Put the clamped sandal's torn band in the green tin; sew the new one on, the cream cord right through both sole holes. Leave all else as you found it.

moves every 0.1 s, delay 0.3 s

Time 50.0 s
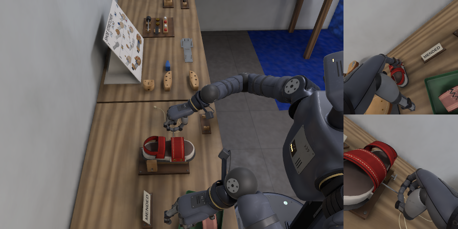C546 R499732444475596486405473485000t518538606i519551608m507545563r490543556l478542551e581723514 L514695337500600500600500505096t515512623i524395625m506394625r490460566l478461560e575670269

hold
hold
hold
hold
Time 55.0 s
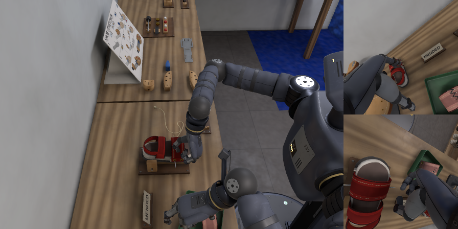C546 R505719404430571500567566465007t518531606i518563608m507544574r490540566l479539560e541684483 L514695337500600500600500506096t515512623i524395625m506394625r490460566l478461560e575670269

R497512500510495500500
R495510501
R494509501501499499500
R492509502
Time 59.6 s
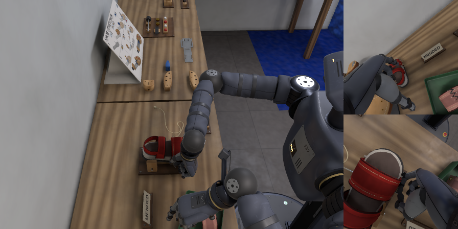C546 R501733404430570513571571504000t519538605i524551608m507544570r490540562l479540556e536684468 L514695337500600500600500505071t515512623i515395623m506457575r490460566l478461560e575670269

hold
Rt501507497i498492494m500500497r500501498l500501498
hold
hold
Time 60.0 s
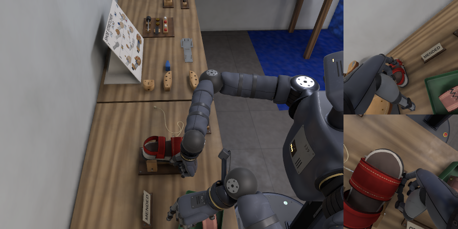C546 R501734404430570513571571504000t518538605i523551608m507544566r490540559l479540553e536684468 L514695337500600500600500505071t515512623i515395623m506457575r490460566l478461560e575670269

Rm500501499r499501499l500501499
hold
hold
hold
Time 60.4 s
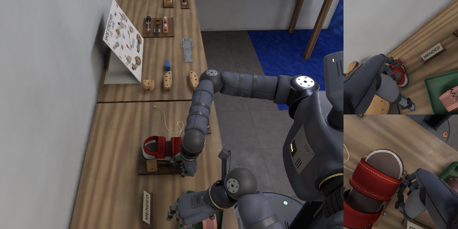C546 R501733404430570513571571504000t518538606i520551608m507544563r491541557l479541552e536684468 L514695337500600500600500505071t515512623i515395623m506457575r490460566l478461560e575670269

R500499491499500500500 Lt500487502i500515502
R500497483498500500500 Lt500484500i500519496
R501497478497500500500 Lt500486498i500516493
R501497476497500500500 Lt500490492i501513483
R501496472497500500500 Lt500489485i501511488
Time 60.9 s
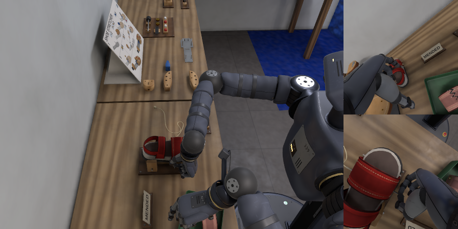C546 R501733402430570513571571504000t518538606i520551608m507545562r490542556l478541551e536684467 L514695337500600500600500505059t515504625i515404625m506457575r490460566l478461560e575670269

R501495468496500500500e497495475 Lt500491486i501510493
R501491465493500500500 Lt501489490i501510498e502495500
R501488465491500500500 Lt501489496i501512499
R501486466492500500500 Lt501490499i501505500
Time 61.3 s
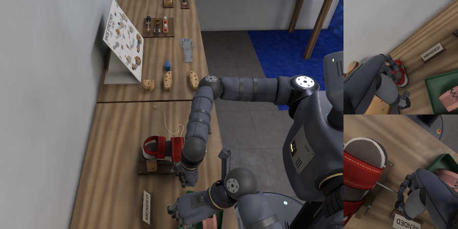C546 R502732392430571510571570501000t518538606i520551608m507545562r490542556l478541551e535684459 L514695337500600500600500505035t516489616i516423609m506457575r490460566l478461560e575670269

R501485468494501500500 Lt501491499i501504500
R500474477490505501500 Lt501494500
R500464490485509501500t502508496i501493495r500501499 Lt500499500i500501500
R499462501481516499500 Lt499503499i500504499m500500499r500500499l501500499
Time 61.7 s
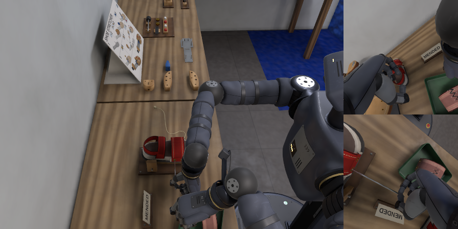C546 R503727375430572502572569492000t518538606i520551608m507545562r490542556l478541551e534682449 L514695337500600500600500505014t517475607i518434608m506457574r490460566l478461560e576669269

R499468505479522496500 Lt500501500i500501500m500499500r499500500l501500500
R498476507479526493500 Lt500499499i500502499m500500499r499500500
R497483509480527491500 Lt501495498i501504498m500500498r500500498l500499498
R497486511480528490500 Lt500499500i500501500m500500501r501500500l500499500
